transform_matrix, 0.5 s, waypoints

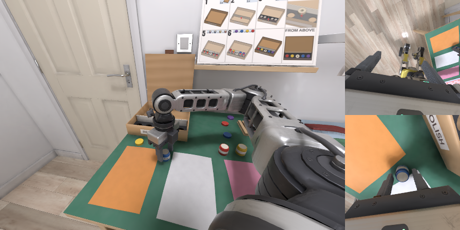R 350 -244 32, -1 0 -100, 21 -98 0, 50. L 329 234 379, 0 0 -100, 0 -100 0, 110. Base. Head -42 30. Camera 107 -61 369, 64 -58 -50, -67 -74 0
right matrix: 0.978 0.210 -0.007 0.350 0.210 -0.978 0.000 -0.244 -0.007 -0.002 -1.000 0.032; gripper: 0.050
left matrix: 1.000 0.001 0.001 0.329 0.001 -1.000 0.000 0.234 0.001 0.000 -1.000 0.379; gripper: 0.110
base: 0.000 0.000 0.000
head: -0.733 0.523

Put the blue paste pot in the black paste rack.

right matrix: 0.978 0.210 -0.006 0.350 0.210 -0.978 0.001 -0.244 -0.006 -0.002 -1.000 0.032; gripper: 0.029
